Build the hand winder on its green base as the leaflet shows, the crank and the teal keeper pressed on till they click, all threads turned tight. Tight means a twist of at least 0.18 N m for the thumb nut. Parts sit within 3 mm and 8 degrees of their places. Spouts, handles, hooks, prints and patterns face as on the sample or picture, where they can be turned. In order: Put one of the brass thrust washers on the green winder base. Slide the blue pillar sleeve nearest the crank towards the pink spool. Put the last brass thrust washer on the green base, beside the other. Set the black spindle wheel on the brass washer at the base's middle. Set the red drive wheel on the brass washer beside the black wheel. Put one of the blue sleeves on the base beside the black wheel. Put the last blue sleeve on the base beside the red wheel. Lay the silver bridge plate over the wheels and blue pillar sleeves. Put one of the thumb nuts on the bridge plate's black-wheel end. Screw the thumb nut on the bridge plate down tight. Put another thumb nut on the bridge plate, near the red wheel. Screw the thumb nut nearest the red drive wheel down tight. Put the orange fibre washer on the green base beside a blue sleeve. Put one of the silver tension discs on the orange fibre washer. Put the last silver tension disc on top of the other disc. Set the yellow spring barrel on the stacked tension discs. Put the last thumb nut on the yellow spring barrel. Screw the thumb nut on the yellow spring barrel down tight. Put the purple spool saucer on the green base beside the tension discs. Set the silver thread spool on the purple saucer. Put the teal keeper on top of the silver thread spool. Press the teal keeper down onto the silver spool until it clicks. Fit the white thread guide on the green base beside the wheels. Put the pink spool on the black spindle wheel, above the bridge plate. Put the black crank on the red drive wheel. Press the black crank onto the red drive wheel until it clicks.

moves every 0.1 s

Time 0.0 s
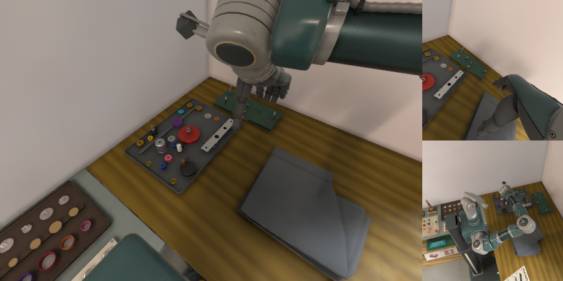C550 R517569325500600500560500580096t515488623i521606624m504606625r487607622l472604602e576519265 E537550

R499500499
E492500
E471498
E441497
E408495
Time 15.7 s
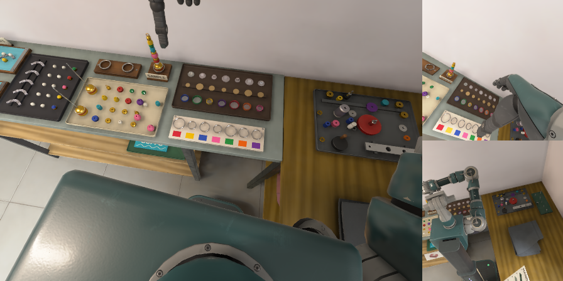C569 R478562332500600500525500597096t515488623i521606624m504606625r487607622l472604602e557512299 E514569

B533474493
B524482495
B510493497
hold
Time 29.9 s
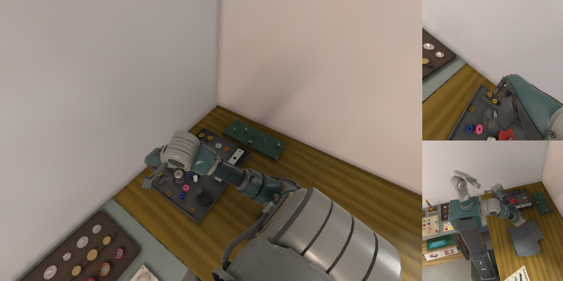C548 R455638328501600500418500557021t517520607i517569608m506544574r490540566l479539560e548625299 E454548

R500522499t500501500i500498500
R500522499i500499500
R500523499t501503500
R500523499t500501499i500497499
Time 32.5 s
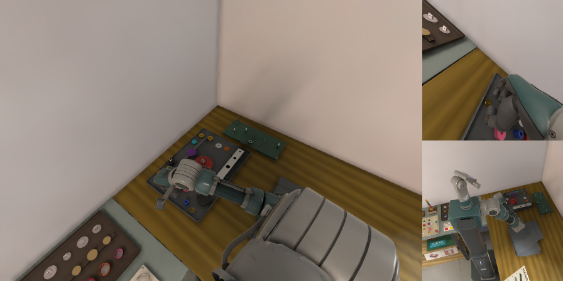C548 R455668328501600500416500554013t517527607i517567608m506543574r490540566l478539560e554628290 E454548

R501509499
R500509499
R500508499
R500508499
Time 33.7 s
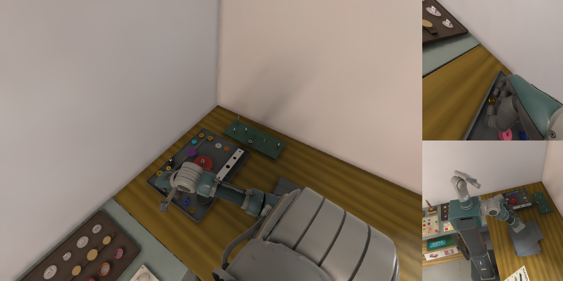C548 R455673329500600500415500552013t517527606i517566607m506543574r490540566l478539560e554628289 E454548

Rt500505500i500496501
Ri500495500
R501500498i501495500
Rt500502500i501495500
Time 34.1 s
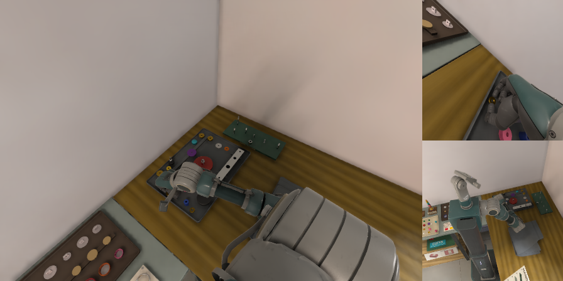C548 R455673329500600500415500552006t517532606i518562608m506543574r490540566l478539560e554628289 E454548

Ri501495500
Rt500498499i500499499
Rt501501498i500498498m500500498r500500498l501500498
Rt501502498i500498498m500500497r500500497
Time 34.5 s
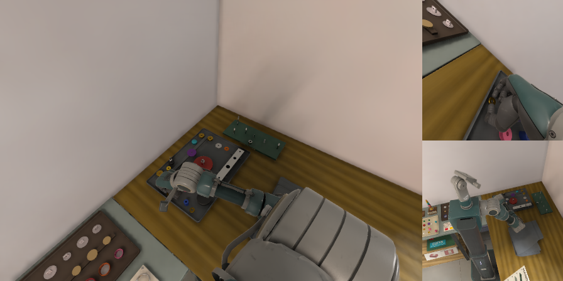C548 R456673329501600500415500552006t518531606i518561607m506543573r490540565l479539559e554628289 E454548

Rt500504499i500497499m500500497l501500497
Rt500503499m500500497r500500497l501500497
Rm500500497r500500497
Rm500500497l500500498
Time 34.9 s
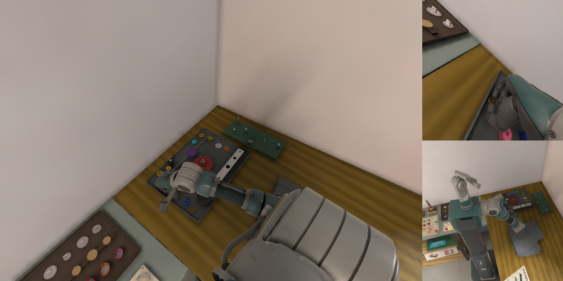C548 R455673329501600500415500552006t518532606i518561608m506543569r490540561l479539556e554628289 E454548

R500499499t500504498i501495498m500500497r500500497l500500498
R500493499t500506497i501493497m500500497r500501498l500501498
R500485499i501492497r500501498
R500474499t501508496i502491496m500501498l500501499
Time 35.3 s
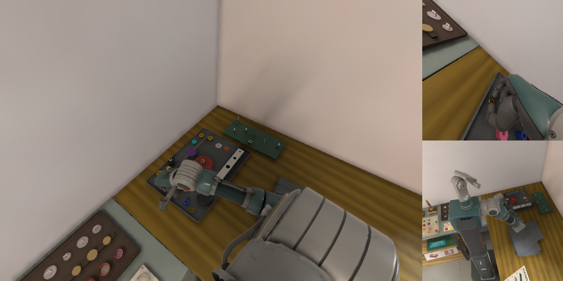C548 R456669328501600500415500552006t518532606i518561608m506544566r490541559l479540554e554628290 E454548

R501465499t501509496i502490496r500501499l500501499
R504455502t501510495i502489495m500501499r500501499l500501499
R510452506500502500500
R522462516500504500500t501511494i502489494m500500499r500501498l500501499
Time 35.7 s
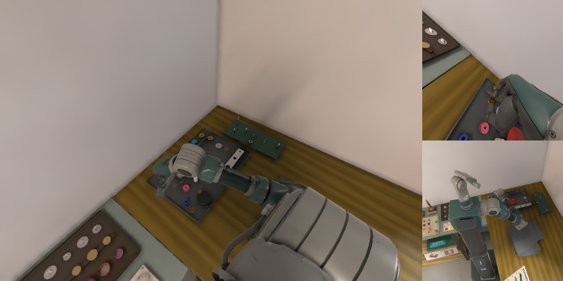C548 R458653330500600501415500553006t518532607i518560608m506545565r490542558l478541553e555624295 E454548

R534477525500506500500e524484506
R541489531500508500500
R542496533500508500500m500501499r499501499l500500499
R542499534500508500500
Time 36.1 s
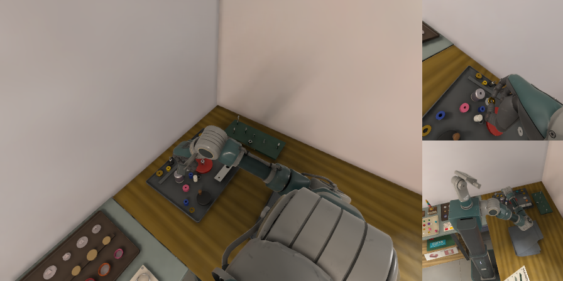C548 R473647343500600500421500562006t518532607i519560608m506545564r490542557l478542552e566617296 E454548

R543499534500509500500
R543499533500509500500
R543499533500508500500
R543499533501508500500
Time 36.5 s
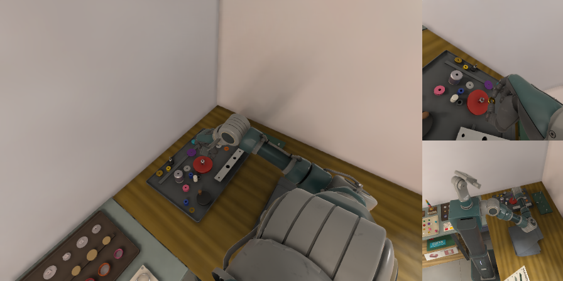C548 R494647359500600500430500572006t518532607i519561609m506546563r490543556l478542551e575611294 E454548

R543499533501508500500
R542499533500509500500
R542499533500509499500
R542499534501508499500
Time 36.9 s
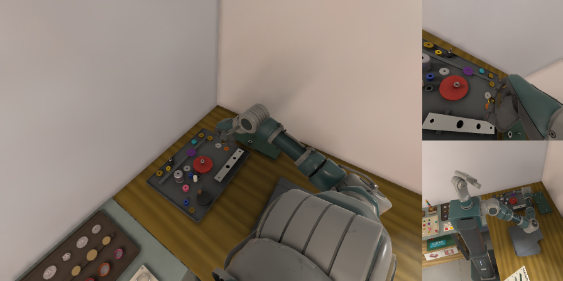C548 R512647373500600500440500580006t518532607i519561609m506546563r490543556l478542551e580607293 E454548

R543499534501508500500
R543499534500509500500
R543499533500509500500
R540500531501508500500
